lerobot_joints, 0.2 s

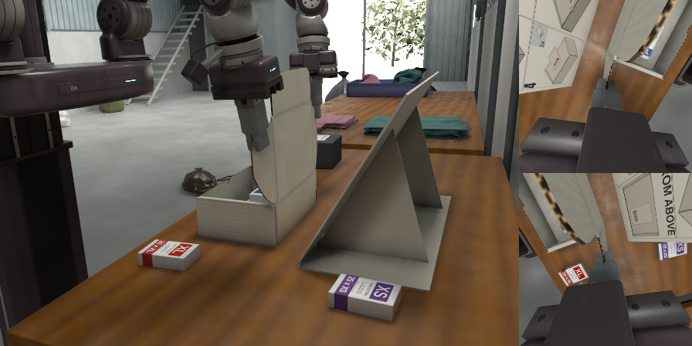R joints 0 35 34 64 16 44 -92, 554 -147 190, 8 20 -98, 99 -16 5, 2. L joints 1 37 29 67 18 44 -94, 555 152 190, 8 -21 -98, -99 -17 -4, 2. Torso joints 786. Base. Camera 833 -776 330, -39 88 -27, 92 39 -4
{"right_j1.pos": 0.1, "right_j2.pos": 34.8, "right_j3.pos": 33.7, "right_j4.pos": 63.6, "right_j5.pos": 16.3, "right_j6.pos": 44.4, "right_j7.pos": -92.3, "right_grip.pos": 2, "left_j1.pos": 1.2, "left_j2.pos": 37.0, "left_j3.pos": 29.1, "left_j4.pos": 67.1, "left_j5.pos": 17.6, "left_j6.pos": 43.9, "left_j7.pos": -94.2, "left_grip.pos": 2, "t1.pos": 785.9, "forward.pos": 0.0, "left.pos": 0.0, "turn_left.pos": 0.0}

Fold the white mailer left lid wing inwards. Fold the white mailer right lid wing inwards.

{"right_j1.pos": -0.5, "right_j2.pos": 28.8, "right_j3.pos": 37.8, "right_j4.pos": 70.1, "right_j5.pos": 18.7, "right_j6.pos": 35.8, "right_j7.pos": -84.0, "right_grip.pos": 0, "left_j1.pos": 0.7, "left_j2.pos": 31.2, "left_j3.pos": 33.0, "left_j4.pos": 73.6, "left_j5.pos": 20.5, "left_j6.pos": 35.3, "left_j7.pos": -86.6, "left_grip.pos": 0, "t1.pos": 785.5, "forward.pos": 0.0, "left.pos": 0.1, "turn_left.pos": 0.0}
